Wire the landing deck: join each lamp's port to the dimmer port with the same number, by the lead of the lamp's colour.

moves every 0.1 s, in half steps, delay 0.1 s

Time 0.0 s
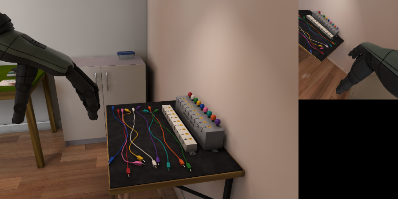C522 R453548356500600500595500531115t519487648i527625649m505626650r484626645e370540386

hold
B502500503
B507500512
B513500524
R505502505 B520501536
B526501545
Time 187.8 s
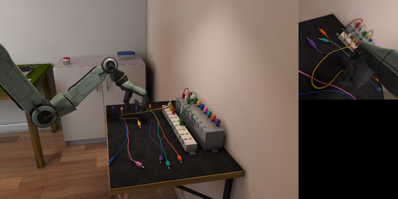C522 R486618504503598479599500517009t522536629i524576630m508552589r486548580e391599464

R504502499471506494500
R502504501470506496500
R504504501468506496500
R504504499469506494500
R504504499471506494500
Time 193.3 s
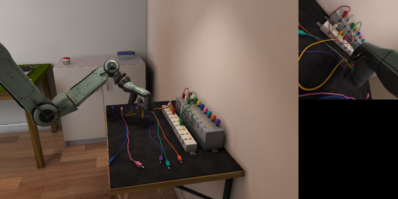C522 R493615493510595469599488494000t522543628i525568631m508554576r486552567e392599464

R531454500526522486500
R531454500528520487500
R533456501528520487500
R533460501528520487500
R535464501528520487500
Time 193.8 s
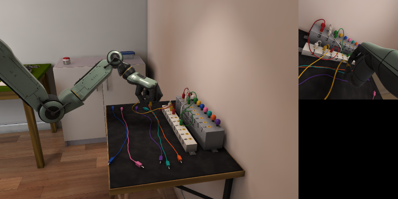C522 R503602494518598493593481469000t522543628i525568631m508554576r486552567e398596465

R537468502528522487500
R539472502526522486500
R541480503526520486500
R543484503528520487500
R545488504528520487500
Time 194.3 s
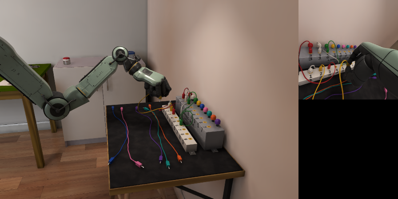C522 R516594496532593516581482444000t522543628i525568631m508554576r486552567e405592466

R547492504528520487500
R550496507528522487500
R550500507528522487500
R550504505528520487500t503520489i504479487
R552504506528520487500
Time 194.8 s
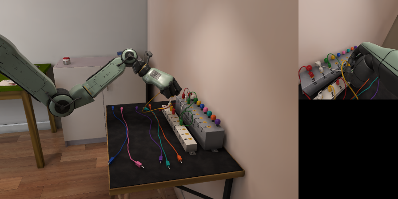C522 R529593498546583531567490426000t522543628i525568631m508554576r486552567e409589466

R552504506526522486500
R548504507525520486500
R528502505517512492500t504521488i505478485
hold
hold
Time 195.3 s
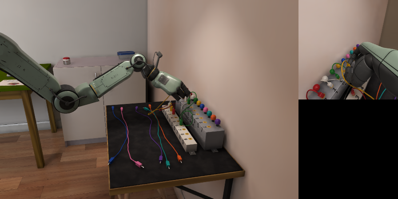C522 R541594500559571539554501416000t522543628i524568631m508554576r486552567e414586467

hold
hold
hold
R500500500
hold
hold
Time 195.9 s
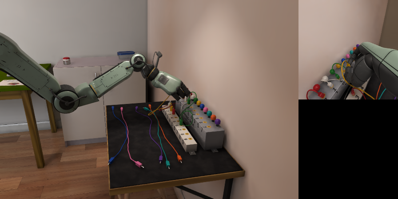C522 R540594500559571539554501416000t522543628i524568631m508554576r486552567e414586467

R526508505499500498500
R547516509
R551522510499500498500
R544526508
R524532504
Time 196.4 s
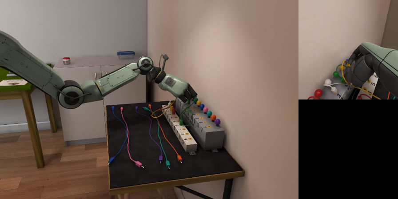C522 R550598502560570538554499416000t522543628i524568631m508554576r486552567e419581469

R506536500
R501524498
hold
hold
hold
R500504500
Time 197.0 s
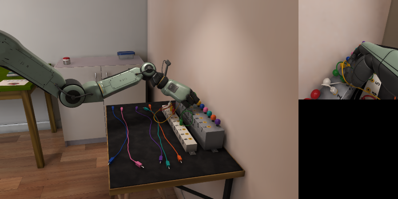C522 R552603502560570538554499416000t522543628i524568631m508554576r486552567e421580469

R500510500
R500512500
R498512499
R498514499
R500516500498500499500
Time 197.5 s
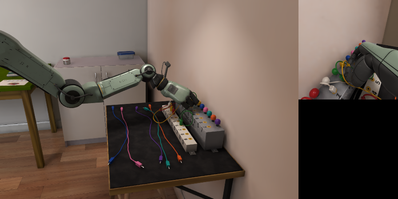C522 R551605502560570538554499416000t522543628i525568631m508554576r486552567e420580469

hold
hold
hold
R501510498
R501516498
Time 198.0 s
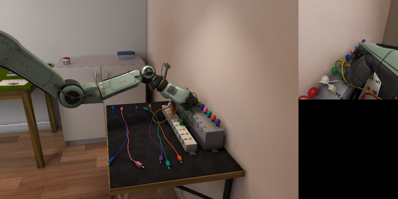C522 R551606502561570538554498416000t522543628i525568631m508554576r486552567e420581469

R501522498
R501526498
R502528501
R502530501
R502534501
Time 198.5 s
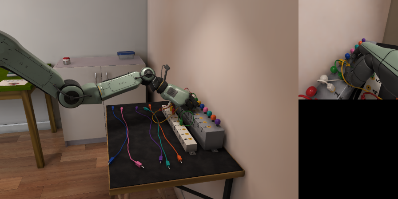C522 R551608502561569538554498416000t523542628i525568631m508554576r486552567e420581469

R502536501
R502536501
hold
hold
R500516500t501519491i504481488m500500501r500499501
R500500500t500510496i502491494m500499505r500498505
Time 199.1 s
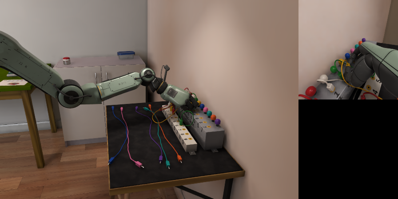C522 R551609502562569538555498416000t524542627i525568631m508554576r486552567e420581469

R502498501t499498500i500504498m500499510r500497510
Rt499494501i499509499m500501509r500499508
Rt499493501i498510500m500500507r500499507
R499498498t499494501m500499505r500499504
R489494493t500498501i500501501r500500503
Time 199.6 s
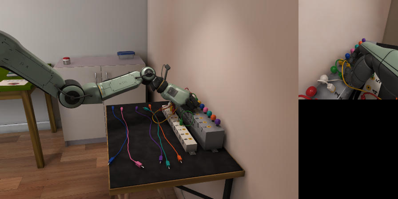C522 R552608502561570538554498416008t522538628i524576630m508554587r486549577e420581469

R479488486r500500502
R472472482t500501500r500500501
R470458482
R468452487500498500500r500500499
R461458492499492502500
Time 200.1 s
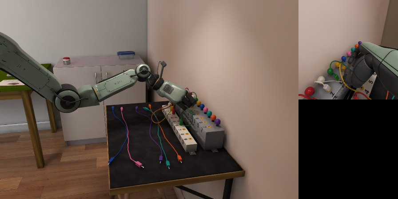C522 R546602498561570538554498416009t522536629i524577631m508552590r486548581e415585467

R448476502498484501500
R436498514496476501500
R428514522493468502500
R425520525493466502500
R424524527493464502500
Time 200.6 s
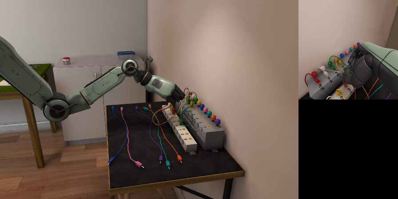C522 R528598501551573546571496429009t522536629i524577631m508552590r486548580e401596460

R424524529493464504500
R422522529493464504500
R422522529493464502500
R424524529495464503500
R424524529495464505500
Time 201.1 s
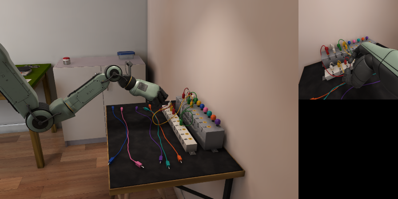C522 R508604508534577554588494454009t522536629i524577631m508552590r486548580e389601455

R424524529493464504500
R423524531493464504500
R423524531495464505500
R423524531495464505500
R423522531493464502500
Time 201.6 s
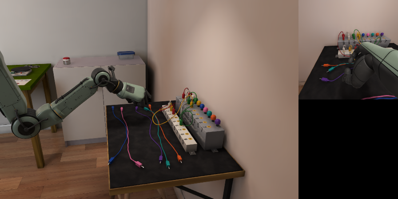C522 R485611516513581557599495485009t522536629i524577631m508552590r486548580e378605451

R423524531493464502500
R423524531495464505500
R423524531495464505500
R423522531493464504500
R428522530493466504500
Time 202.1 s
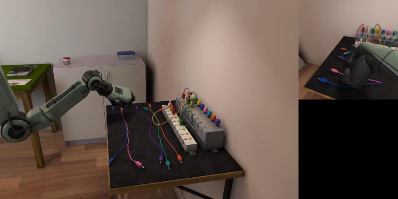C522 R463617525492585552598497519009t522536629i524577631m508552590r486548580e370607448

R456512519497480503500
hold
R500502500
hold
hold
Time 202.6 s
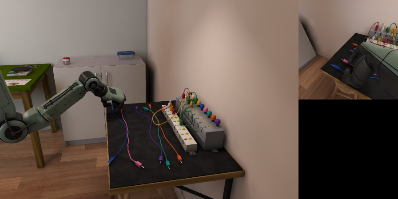C522 R453620528483586547594500534009t522536629i524577631m508552590r486548580e368607447

R500500500500498500500
R496506514
R491518535
R487528548
R487528550
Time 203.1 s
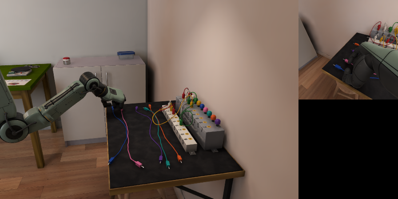C522 R452622532482586547594500535009t522536629i524577631m508552590r486548580e368607448

R490526537
R495522517
R498522506
R499520504
R499516502
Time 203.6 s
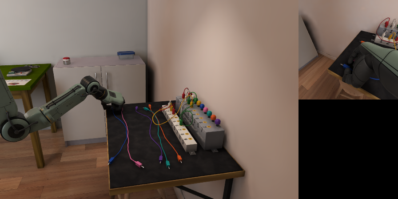C522 R449629540482586547594500535009t522536629i524577631m508552590r486548580e367607449

hold
Ri499501500
R500506500
hold
Ri499501500m500500499
hold
Rt500503500i500497500
Rt500504500i500496500
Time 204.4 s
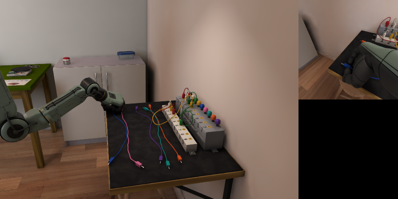C522 R449631541483587547594499535009t522537629i524576630m508552589r486548580e367607448

Rt500504500i500496500
Ri500495500m500500501
Ri501495500
Rt500502500i501495500
Rt500502499i500497499
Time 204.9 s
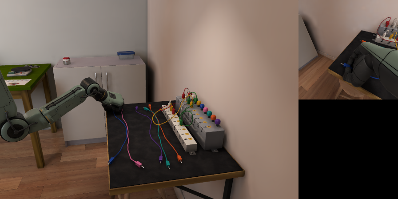C522 R450631541483587547594499535001t522541629i524570631m508552589r486548580e367607448

Rt501511494i502489494m500500497r500500497
Rt503519490i504482489m500500496r500500496
Rt503521488i504480487
Rm500500496r500500497
Rt503521488m500500496r500500497
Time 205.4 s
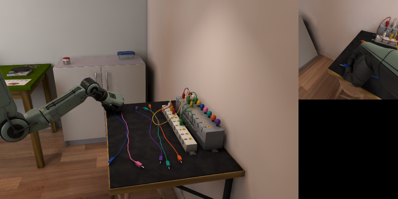C522 R450631541483587547594499535000t522542628i524568631m508552586r486548576e367607448

Ri504480487m500500496r500500497
Rm501500496r500501497
Rm501500496r500501497
R499506498
Rm500500497r500501497
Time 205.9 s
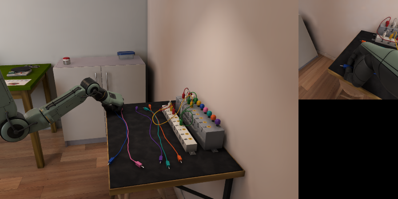C522 R450631541483586547594499535000t521543628i524568631m508552580r486549571e367607449

hold
Rm500501498r500501498
hold
R499500498
R499480498496500499500
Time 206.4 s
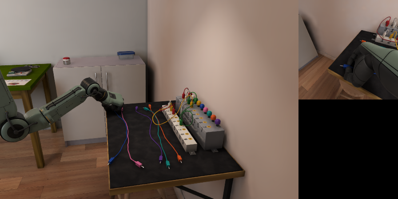C522 R450631541483586547594499535000t521543628i524568631m508553577r486551568e367607448

R506456493491500495500
R530450475484498490500t504519490i504481488m500501499r500501499
R554456454477496484500t505521488i505479486
R567462443472496482500t504519490i504481488
R572464439470496480500t504520489i504480487
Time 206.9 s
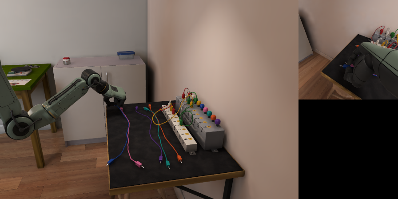C522 R456621535489592537593496536000t521543628i525568631m508554576r486552567e372606452

R572464439470496480500t505521488i505480486
R572466439468496479500
R573468437468496479500
R571468436468496479500
R569470436470496480500
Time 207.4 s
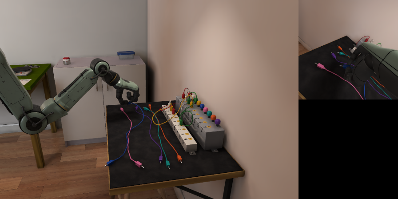C522 R477612516507599509590490542000t521543628i524568631m508554576r486552567e384603456

R568474433471496478500
R566478431469496477500
R565480428469498477500
R563486428470498480500
R561488427470496480500
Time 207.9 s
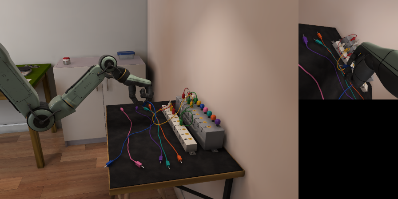C522 R497605496527594481586485549000t521543628i524568631m508554576r486552567e392600457

R560490423471496478500
R556494422471496478500
R554496421471496478500
R557498420471496478500
R557500420470496480500
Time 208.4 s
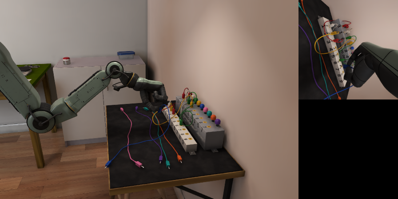C522 R514602473545579458581484557000t521543628i524568631m508554576r486552567e394600453

R557502426472496480500
R561504450476496481500
R563508475479498484500
R564514503483498487500
R558520522489498489500
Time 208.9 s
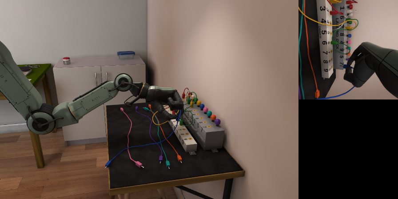C522 R532601456558558443576486563000t521543628i524568631m508554576r486552567e398599450

R537532522494498492500
R517540513
R505546505
R499542502t504518491i504482489
R499528502t503514494i503486492m500500498r500501499
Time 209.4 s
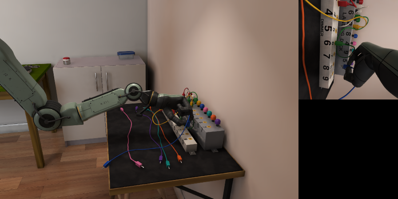C522 R541610459562551440575486565000t521543628i524568631m508554576r486552567e402597451

R499510502t503513494i503487492m500500499
Rt504515493i503485491
Rt503517491i502483489m500500501r500499501
Rt504520489i503480487
Rt504522488i505478486
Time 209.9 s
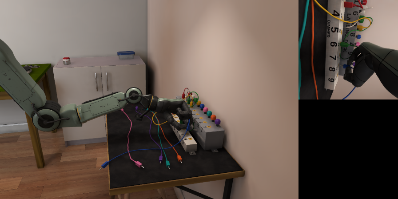C522 R541613459562551440575485565000t521543629i524568632m508554575r486552566e402597451

Rt505522487i505478485
hold
hold
hold
hold
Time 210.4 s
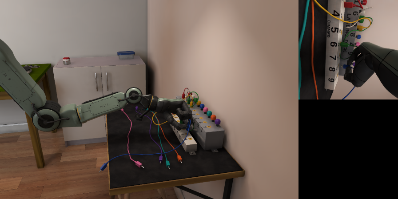C522 R541613459562551440575485565000t520543629i524568632m508554575r486552567e401597451

Rt504520489i504480487
Rt504516492i504483490m500500499r500501499
R498502501t503512495i502487493
R497504503498500501500t503511495i502488493
R498506501
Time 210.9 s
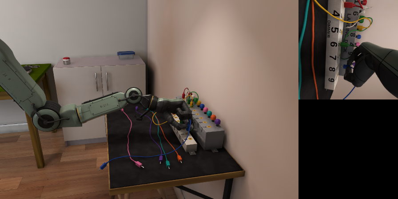C522 R541614459562551440575485565000t520543629i524568632m508554574r486552566e401597451

R499508502t503514493i503486491m500500501r500499501
R500510500t504516492i504484490
R500510500t504518490i504482488
Rt504520489i504480487
R498506499t505522487i505478485
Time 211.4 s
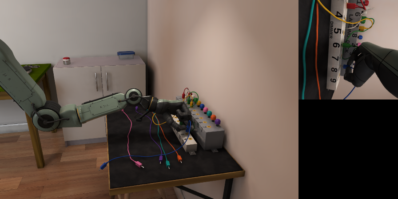C522 R541615460561551440575486565000t520543629i524568632m508554575r486552567e401597451

Rt505523487
hold
hold
R500510500
R500518500501500498500
R498522499503500495500
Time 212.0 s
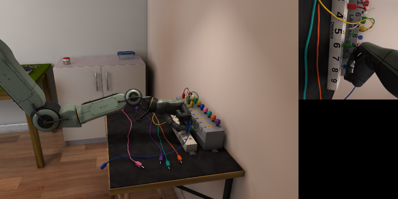C522 R541616460562551440575486565000t520543629i524568632m508554575r486552567e401597451

R498524499503500495500
R498530499503500495500
R500530500503500495500
R500530500503500497500
R500530500
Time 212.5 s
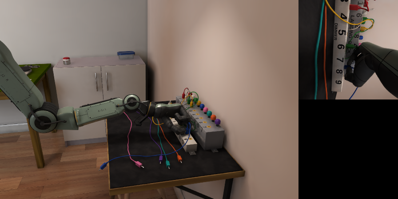C522 R540619460565550442574478564000t518544629i524568632m508554575r486552567e399598451

R500530500
R501530498
hold
hold
R502514499t509521488m500500501
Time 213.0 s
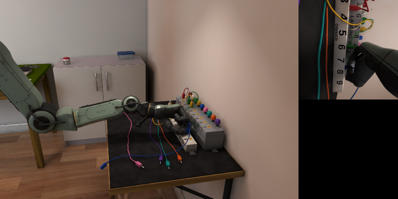C522 R540619460566550443573477564000t516544628i524568633m508554575r486552567e398598450

R502500499t508514492i503485489m500499504r500499503
R502498499t506501498i501499495m500497509r500497508
Rt504493500i498508498m499500509r500498508
Rt503492501i495511499m499500507r500499507
R497500503t502492502i496510501m500500506r500500506
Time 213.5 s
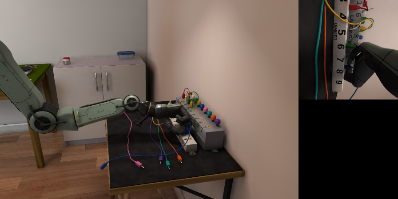C522 R540619460565550443574478564006t522539628i525574630m508553585r486549576e398599450

R489496510t501497501i497506500
R479488517i498503500
R468476527
R457466528501502498500i499500500
R442464501505510497500i500497500
